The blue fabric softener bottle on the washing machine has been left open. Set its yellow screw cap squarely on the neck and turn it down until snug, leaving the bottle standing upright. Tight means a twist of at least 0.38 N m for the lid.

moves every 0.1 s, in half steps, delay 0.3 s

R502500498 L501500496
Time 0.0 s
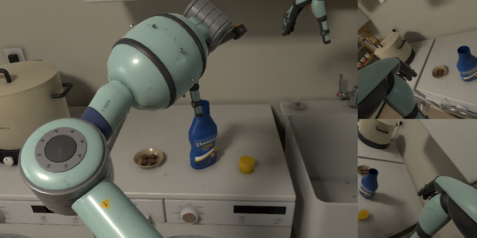C530 R579566464500600500437500578096t515488623i521606624m504606625r487607622e651574422 L495582411499600500563501423096t515512623i521394624m504394625r487393622e467557325

hold
Ri501500500r500489501
R501498496i502500500m501500500r500458494
Ri502500500m502500500r502437467
Rm502500500r503451448
Rr502479458
Rr501497480
Rr500499493
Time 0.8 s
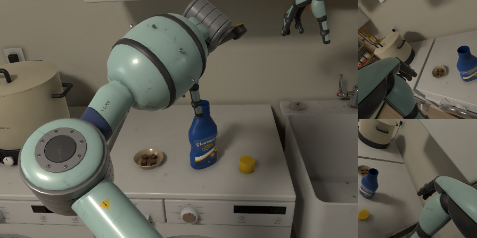C530 R579566464500600500437500578096t515488623i523605624m505606625r488561613e651574422 L495582411499600500563500423096t515512623i521394624m504394625r487393622e467557325

Ri500498501r500500495
R498510496500498500500t500504501i500493501m500496500 L500504502504500498500t500497501i500503501m500504500r500504500
R489528495500496500500t500507501i500490501m500493500 L499512508507500491500t500496501i500505501m500505500r500505500
R479550493500492500500t500509501i501489500m500490500 L494524515512502482500t500495501m500505500r500505500
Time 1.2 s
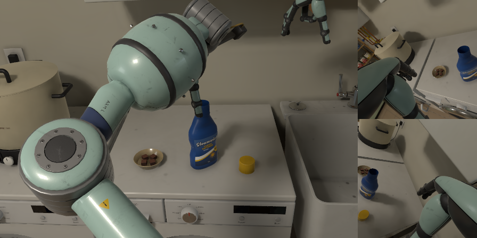C530 R579566464500600500437500578096t515488623i523606624m506606625r490540569e651574422 L495582411499600500563500423096t515512623i521394624m504394625r487393622e467557325

R469570492500488500500i501496500m500490500 L491536521515502478500i500502500m500501500r500503500
R463584491500486500500t500505500i500497500m500495500 L489542526519502473500t500492502i500504501m500502500r500502500
R460590489500486502500t500505500m500496500 L490546530522504471500t500499500i500501500
R460590489500486502500t500505501i500498500 L487546528522502471500
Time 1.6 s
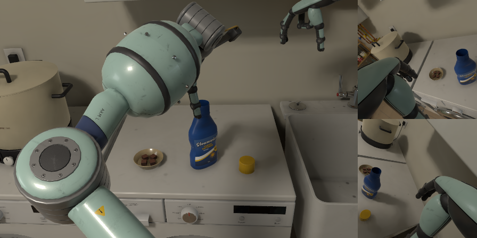C530 R576572463500600501435500576087t515495624i523594626m506599625r490540566e652577422 L495585414506600505563500422094t515508624i521399625m504398625r488398622e465561324

R462590489498484500500t500515501i500492500m500492500r500501498 L489546528520502471500
R460592489498484500500t500502500i500499500m500499500r500501500 L490548530522502471500
R461592491500486502500t500508500i500497500m500496500r500500499 L488550530522502471500e485572490
R460592489500484502500t500493499i500504500m500503500r500499501 L488548530522504469500
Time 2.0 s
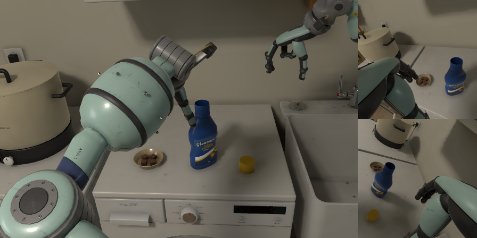C530 R567592462500600501427500568076t515501625i524592626m506592625r490540566e655584422 L493595421527594520561499421089t515504625i521401626m504400625r488400622e457575321

R460592489500484502500 L488546530522504469500
R460592489500486500500r500500501e464526517 L490548530522502471500
R460590489500486500500 L490550530522502471500
R463586491500486502500 L490550530520502469500
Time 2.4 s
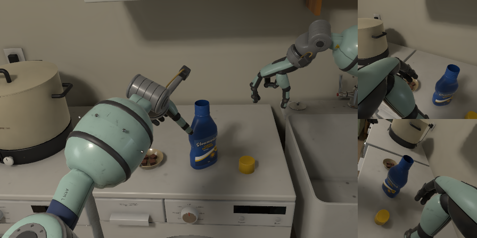C530 R558613460500600500419500559065t515508625i524588626m506589625r490540565e654590422 L491606429548581533559498419090t515506624i521401625m504400625r488400622e453590318

R464582490500486502500 L492548531520502469500
R473566491500488502500 L494550531522502471500
R481548492500492500500 L494550529522502471500
R489528495500496500500 L494548529522502471500
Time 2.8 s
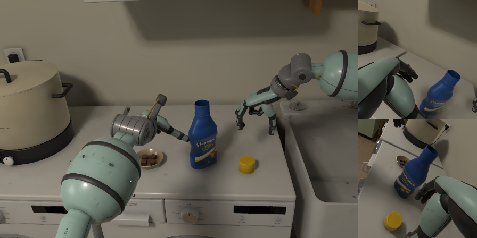C530 R548633459500600500413500549074t515502624i524591626m506591625r490540566e650596424 L488616437566562543556497417090t515506624i521401625m504400625r488400622e453606316

L494548529522502471500
L492546529520502471500
R502496498 L493544527519502473500
L496534519518500480500
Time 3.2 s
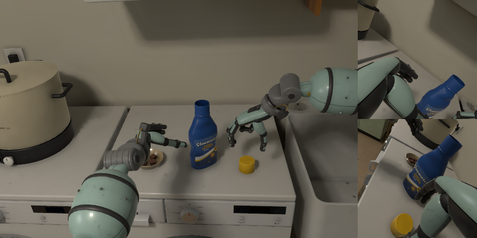C530 R543645458500600500410500543074t515502624i524591626m506591625r490540566e646600425 L487627445578538549554499416090t515506624i521401625m504400625r488400622e459622317

L500524512514500484500
L501512506507500491500
L504502498
hold
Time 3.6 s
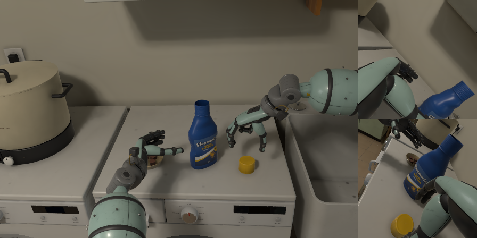C530 R543645458500600500410500543074t515502624i524591626m506591625r490540566e646601425 L485637452584514552552500415090t515506624i521401625m504400625r488400622e472637323

hold
L501494496
hold
hold
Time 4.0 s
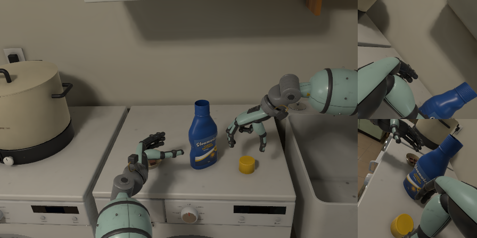C530 R543645458500600500410500543074t515502624i524591626m506591625r490540566e646601425 L485639453585509552552500415090t515506624i521401625m504400625r488400622e476639325

R503496496
hold
hold
hold
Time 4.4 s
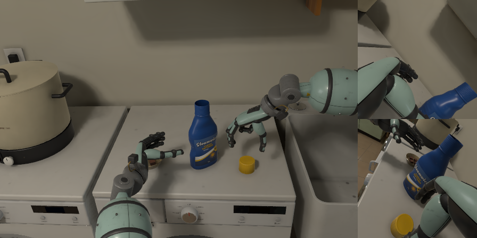C530 R543645458500600500410500543074t515502624i524591626m506591625r490540566e646601425 L485639453585509552552500415090t515506624i521401625m504400625r488400622e476639326

R502520498t500503500i500499500m500498500 L517496504t500498500i500502500m500502500r500502500
R502542498t500505500i500496500m500495500 L532498514t500495500i500505500m500505500r500505500
R502562500 L545500522t500495500i500505500m500505500r500505500
R502570502t500502500i500501500m500499500 L554500527500498500500i500502500m500501500r500504500
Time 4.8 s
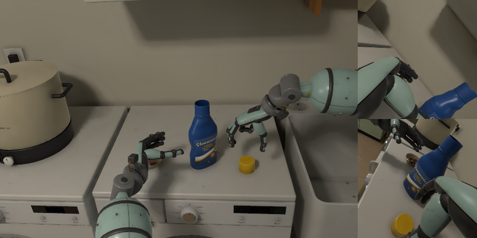C530 R543645457500600500410500543074t515502624i524591626m506591625r490540566e647600425 L485639453585509552552500415090t515506624i521401625m504400625r488400622e476639326

R502562500t500508500i500498500m500497500r500500499 L560500529t500487501i500507501m500504500e545478549
R502544498t500501500i500499500m500499500r500500499 L560502529500500500500t500497500i500502500m500501500e541468549
R504522498t500503500i500499500m500498500 L558498529t500502500i500499500m500501500e541464551
Rt500497500i500499500m500501500r500500501 L554500525i500497499e543468549
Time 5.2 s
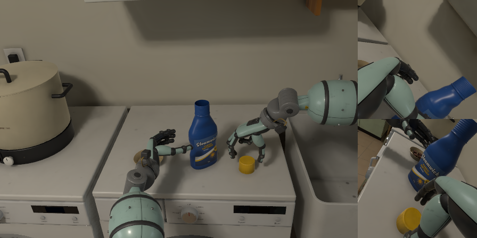C530 R543657458500600500410500543066t515507624i524588626m506587625r490540566e646605425 L494639459585509552552500415080t515500624i521406625m504405625r488405622e482638330

R502498498 L545496520e540468543
L532494510e535472536
L518494500e527480525
Le519486520
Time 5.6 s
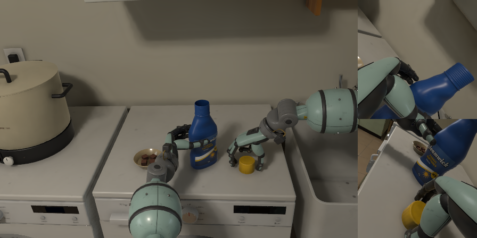C530 R543664458500600500410500543062t515510624i524587626m506586625r490540566e646606424 L506641466585508552552500414077t515499625i521407626m504406625r488406622e488634338

L501494492
Rt500502500i500499500m500498500 Li500503500m500502500r500502500
Rt500505500i500496500m500495500 Lt500497499i500507500m500505500r500505500
Lm500505500r500505500
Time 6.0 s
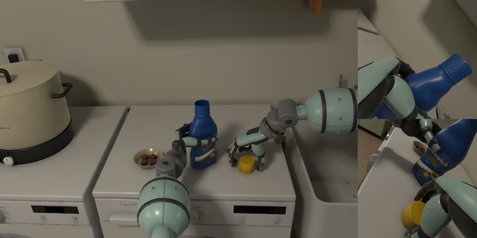C530 R543664458500600500410500543064t515508624i524586626m506586625r490540566e646606424 L510641469585509552552500415078t515499625i521407625m504406625r488406622e490632340

Rt500505500i500496500m500495500 Lt500496500i500507500m500505500r500505500
Rt500504500i500495500m500495500 Lt500494500i500506500m500505500r500505500
Rt500504500m500495500 Lt500494500i500506500m500505500r500505500
Rt500504500i500495500m500495500 Lt500495500i500506500m500505500r500505500
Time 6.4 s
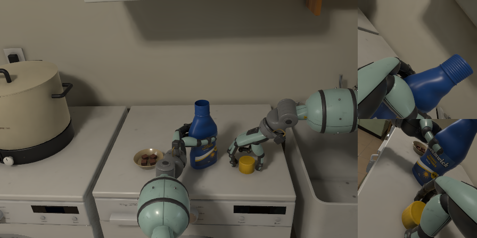C530 R543664458500600500410500543057t515511624i524583626m506582625r490540566e646606424 L510641469585509552552500415071t515497624i521413625m504411625r488410621e490632340

Rt500504500i500495500m500495500 Lt500495500i500505500m500505500r500505500
Rt500499500i500494500m501500500 Lt500495500i500505500m500505500r500505500
Ri500494500 Lt500495500i500499500m500505500r500505500
Rt500506499i500497499m500496499r500500499 Lt500501500m500505500r500505500
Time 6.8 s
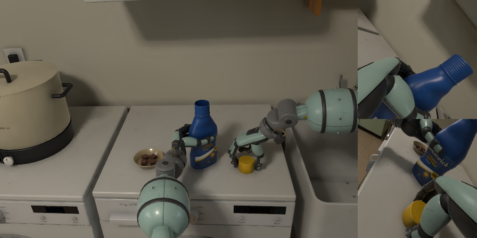C530 R543664458500600500410500543047t515516624i524578626m506577625r490540566e646606424 L510641469585509552552500415058t515491624i521420625m504417625r488416621e490632340

Rt501522496i499493498m499490497r500500497 Lt500499500i500501500m499500500r500505500
Rt503534491i499487496m499485495 Lt500486499i500509499m500503499r500502500
Rt503535490i498484496m500483495r500500497 Lt502471495i500515498m500506498r500503500
Rt503534490i498483496r500500497 Lt503463491i499519496m500510497r500505499
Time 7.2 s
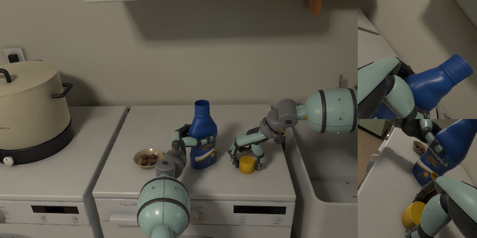C530 R543664458500600500410500543045t515514624i524573626m507576625r490540566e646606424 L510641469585509552552500415053t515489624i521420625m504421626r488422622e490632340

Rm500482494r500500497 Lt503465492
Rr500500497 Lt502465491i499521496m500511498
Rr500501497 Lm501511498
Li500520496
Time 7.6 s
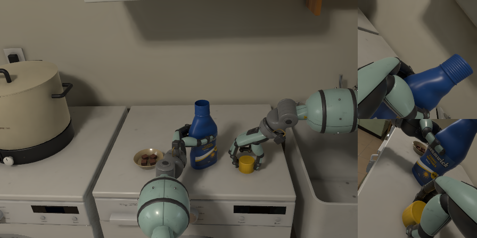C530 R543664458500600500410500543041t516518624i524573625m507575625r490540562e646606424 L510641469585509552552500415049t515486624i521423625m504422625r488423622e490632340

Rr500501497 Lt503464491
hold
L501492490
Rr500501499 L503490490
